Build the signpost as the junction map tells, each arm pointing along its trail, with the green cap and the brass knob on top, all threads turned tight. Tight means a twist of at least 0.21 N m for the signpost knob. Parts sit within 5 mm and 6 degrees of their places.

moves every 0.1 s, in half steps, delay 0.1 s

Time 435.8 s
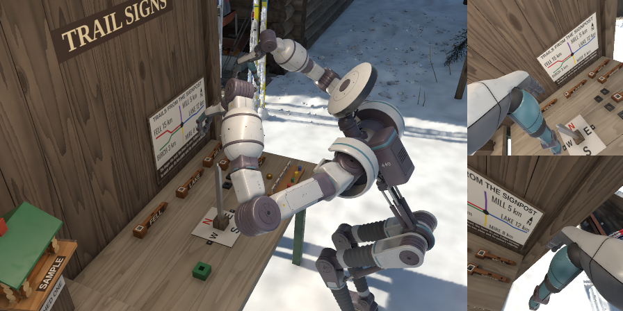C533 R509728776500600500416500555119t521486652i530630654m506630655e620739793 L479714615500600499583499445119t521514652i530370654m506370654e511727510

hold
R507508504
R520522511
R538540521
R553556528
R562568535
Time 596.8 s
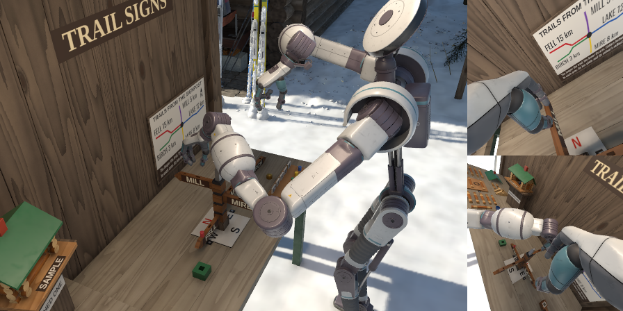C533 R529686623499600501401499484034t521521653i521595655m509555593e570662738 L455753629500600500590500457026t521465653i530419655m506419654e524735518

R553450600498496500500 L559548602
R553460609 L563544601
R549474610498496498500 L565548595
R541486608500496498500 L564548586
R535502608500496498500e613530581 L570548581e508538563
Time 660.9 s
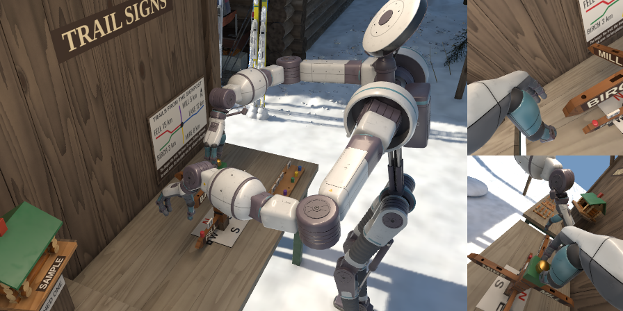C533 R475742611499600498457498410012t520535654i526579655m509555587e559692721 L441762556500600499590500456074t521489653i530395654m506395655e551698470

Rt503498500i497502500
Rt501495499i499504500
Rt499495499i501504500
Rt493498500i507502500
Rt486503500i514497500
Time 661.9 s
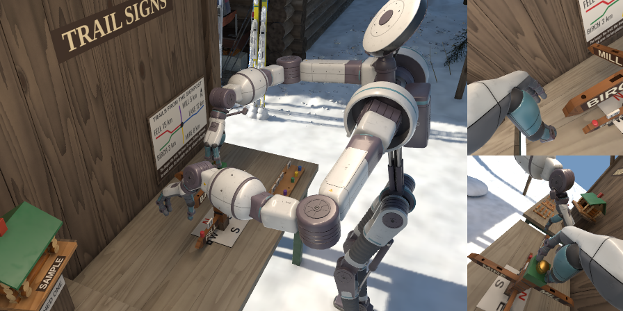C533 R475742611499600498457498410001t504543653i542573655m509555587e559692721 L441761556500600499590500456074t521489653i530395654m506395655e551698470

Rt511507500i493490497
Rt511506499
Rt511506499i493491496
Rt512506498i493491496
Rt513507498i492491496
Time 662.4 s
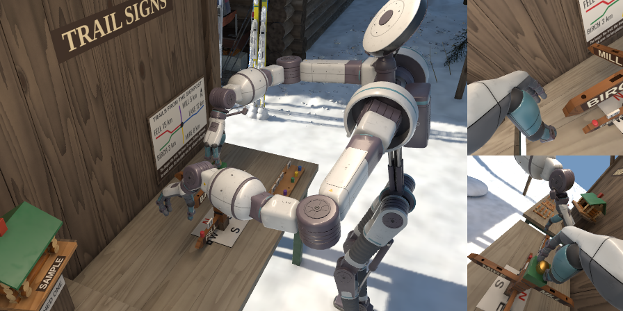C533 R475742611499600498457498410004t509540653i537574655m509555587e559692721 L441762556500600499590500456074t521489653i530395654m506395655e551698470

Rt514508497i492491495
Rt513510497i492490496
Rt513511497i494489496
Ri495488496
Rt505499500i496501500
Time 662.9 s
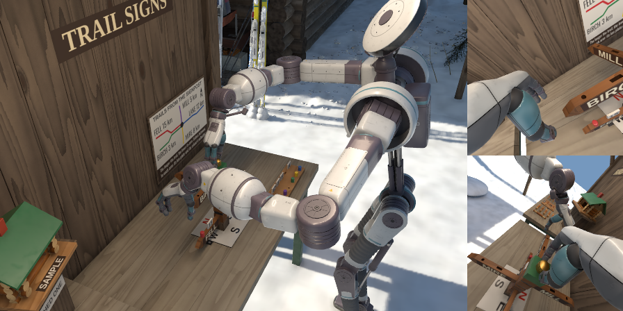C533 R475742611499600498457498410012t519534654i525579655m509555587e559692721 L441761556500600499590500456074t521489653i530395654m506395655e551698470

Rt502497499i498504499
Rt501496499i500505500
Rt497498500i505503500
Rt489501500i511499500
Rt483506500i516494500
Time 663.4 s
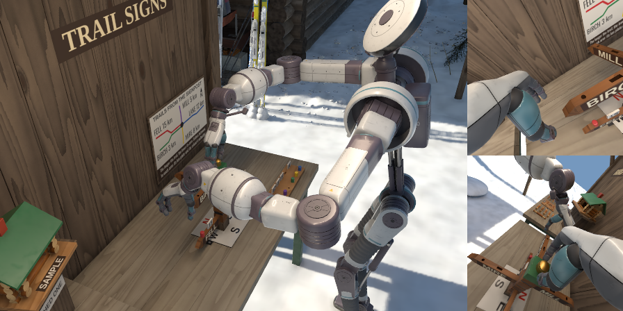C533 R475742611499600498457498410017t514531653i531583655m509555587e559692721 L441761556500600499590500456074t521489653i530395654m506395655e551698470

Rt483510500i515491500
Rt491510500i508491500
Rt502511499i500489498
Rt510513499i494487497
Rt511512498i493487496
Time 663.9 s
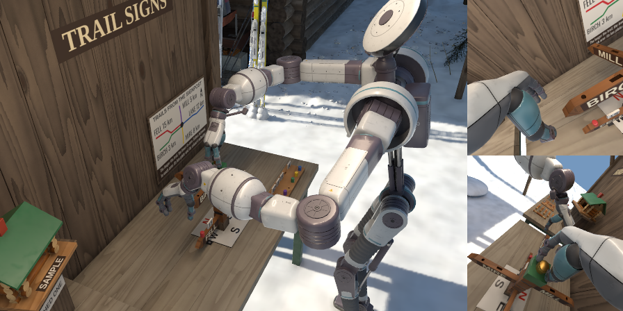C533 R475742611499600498457498410000t505543653i541572655m509555587e559692721 L441762556500600499590500456074t521489653i530395654m506395655e551698470

Rt511506500i493490497
Rt511506500i493491497
Rt512506499i492492496
Rt514506498i492492496
Rt515507497i492491495
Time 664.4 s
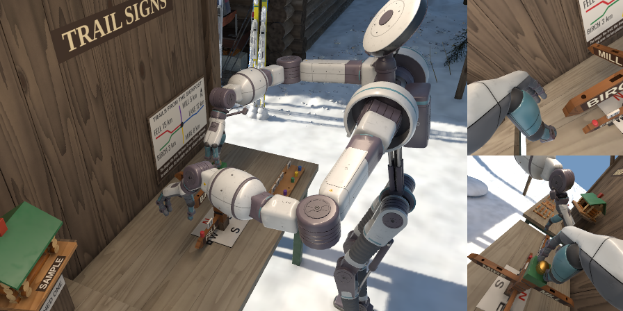C533 R475742611499600498457498410006t510539653i535576655m509555587e559692721 L441762556500600499590500456074t521489653i530395654m506395655e551698470

Rt515509497i492490496
Rt514510497i493489496
Rt512511497i494488496
hold
Rt504497500i498502500
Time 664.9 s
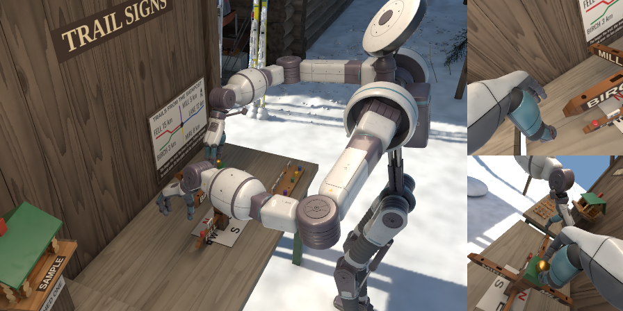C533 R475742611499600498457498410012t521535653i523579654m509555587e559692721 L441762556500600499590500456074t521489653i530395654m506395655e551698470

Rt502495500i500505500
Rt499495500i502505500
Rt492499500i508501500
Rt485504500i515496500
Rt483509500i517491500
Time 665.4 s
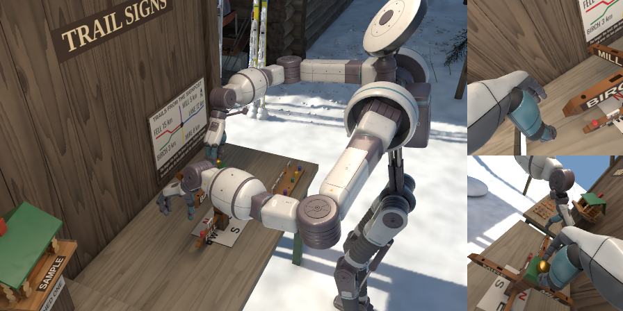C533 R475742611499600498457498410017t514531653i532583655m509555587e559692721 L442761556500600499590500456074t521489653i530395654m506395655e551698470

Rt488510500i512491500
Rt497511500i502490499
Rt506512499i495488497
Rt511513498i492487496
Rt511507499i493490497
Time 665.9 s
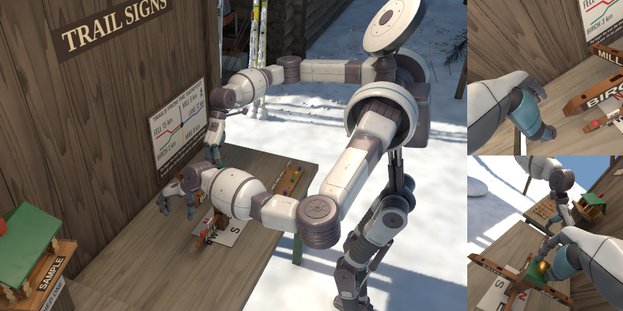C533 R475742611499600498457498410000t505544653i541572655m509555587e559692721 L441761556500600499590500456074t521489653i530395654m506395655e551698470

Rt511506500
Rt512506499i493491496
Rt512507498i492491496
Rt513507498i491490496
Rt513508497i491490496
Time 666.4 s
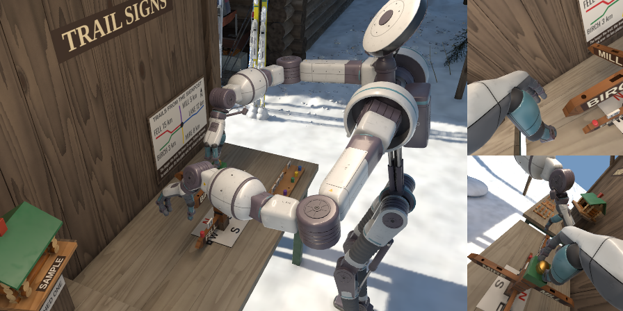C533 R475742611499600498457498410008t512537654i533577655m509555587e559692721 L441762556500600499590500456074t521489653i530395654m506395655e551698470

Rt513510497i493489496
Rt512512496i494488496
Rt510513496
Rt503499499i497501499
Rt501496500i499504500
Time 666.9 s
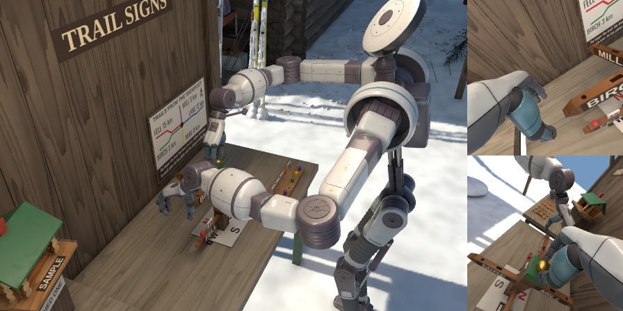C533 R475742611499600498457498410014t522533653i524580655m509555587e559692721 L441762556500600499590500456074t521489653i530395654m506395655e551698470

Rt499495500i500505500
Rt495497500i506503500
Rt487502500i512498500
Rt483507500i517493500
Rt484510500i514491500
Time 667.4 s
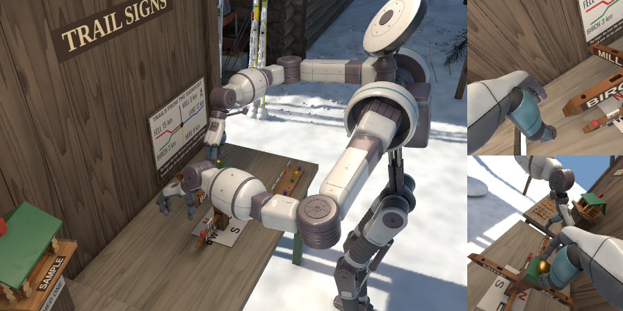C533 R475742611499600498457498410013t507534654i539579655m509555587e559692721 L441762556500600499590500456074t521489653i530395654m506395655e551698470

Rt493510500i506491499
Rt504512499i498489498
Rt511513499i493487497
Rt512508499
Ri494491497
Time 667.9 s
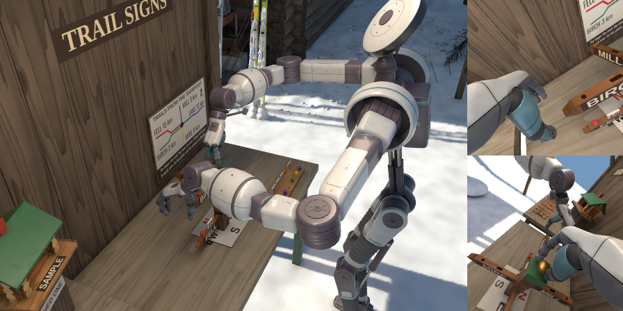C533 R475742611499600498457498410000t506543653i541572655m509555587e559692721 L441761556500600499590500456074t521489653i530395654m506395655e551698470

Rt511506499i493491496
Rt512506499i492492496
Rt513507498i492492496
Rt514508498i492491496
Rt514509497i492490496
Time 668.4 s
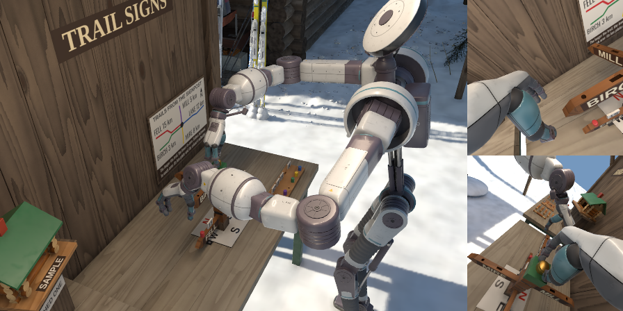C533 R475742611499600498457498410008t512538653i533577655m509555587e559692721 L441762556500600499590500456074t521489653i530395654m506395655e551698470

Rt514510497i493489496
Ri495488496
Rt506499500i496501500
Rt503497500i498503500
Rt502496500i500505500
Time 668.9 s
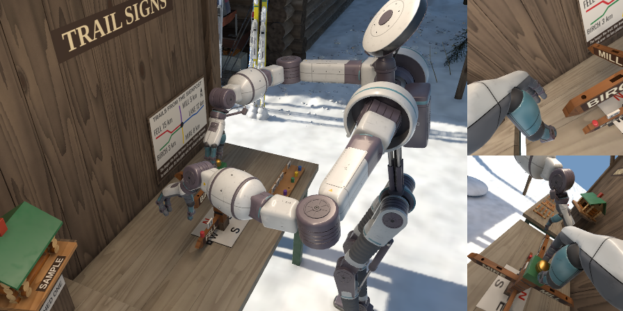C533 R475742611499600498457498410015t521533654i524581655m509555587e559692721 L441761556500600499590500456074t521489653i530395654m506395655e551698470

Rt498497499i503503499
Rt490500499i509500499
Rt483505500i515495500
Rt483509500i516491500
Rt490510500i510491500
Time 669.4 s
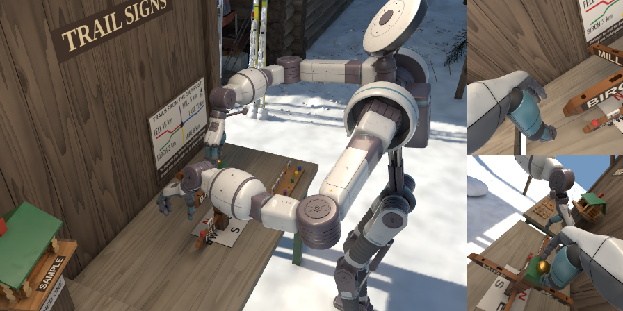C533 R475742611499600498457498410013t506534653i539579655m509555587e559692721 L441762556500600499590500456074t521489653i530395654m506395655e551698470

Rt500511500i501490499
Rt508513499i495488497
Rt510513499i492487497
Rt511507499i494490497
Ri493491497
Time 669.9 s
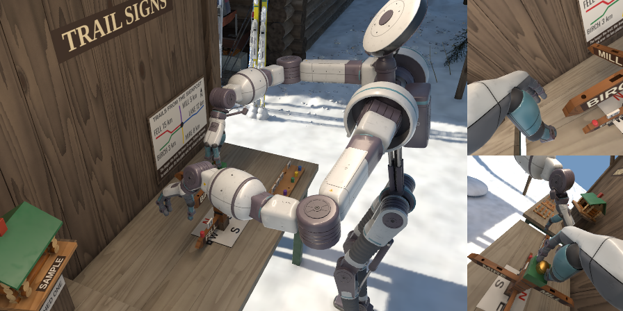C533 R475742611499600498457498410001t505542653i540573655m509555587e559692721 L441761556500600499590500456074t521489653i530395654m506395655e551698470

Rt512506499i493491496
Rt513507499i492491496
Rt514508498i492491496
Rt515509497i492490496
Rt514510497i492489496
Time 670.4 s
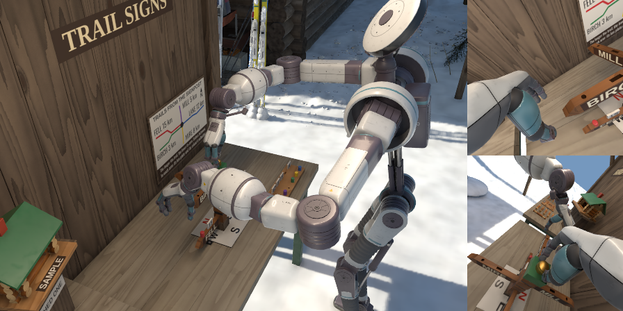C533 R475742611499600498457498410009t513537654i532578655m509555587e559692721 L441762556500600499590500456074t521489653i530395654m506395655e551698470

Rt513511497i494488496
hold
Rt504498499i498502499
Rt502495499i499505499
Rt500495500i501505500
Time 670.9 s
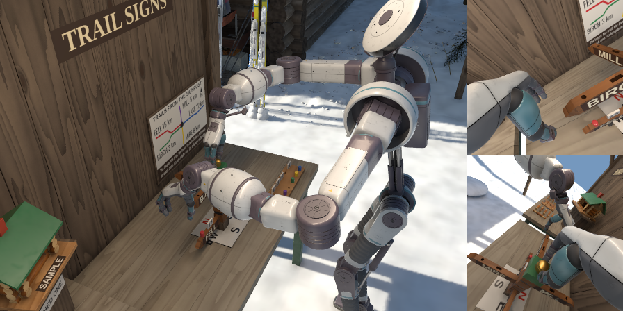C533 R475742611499600498457498410015t521533653i524581654m509555587e559692721 L441762556500600499590500456074t521489653i530395654m506395655e551698470

Rt494498500i507502500
Rt486503500i513497500
Rt483508500i517492500
Rt487510500i513490500
Rt496511500i505490500
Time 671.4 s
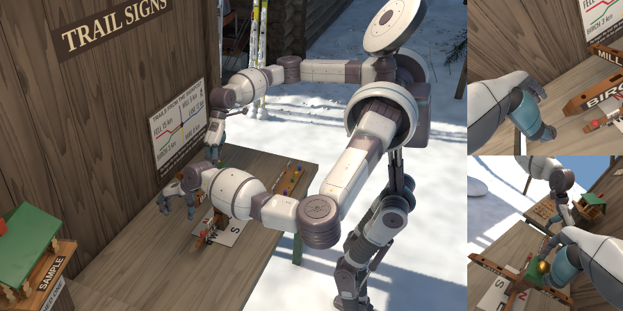C533 R475742611499600498457498410010t504536653i542577655m509555587e559692721 L441762556500600499590500456074t521489653i530395654m506395655e551698470

Rt505512499i496488498
Rt510513499i492487496
Rt511507500i493489497
Rt511506500i493490497
Rt512506499i493491496
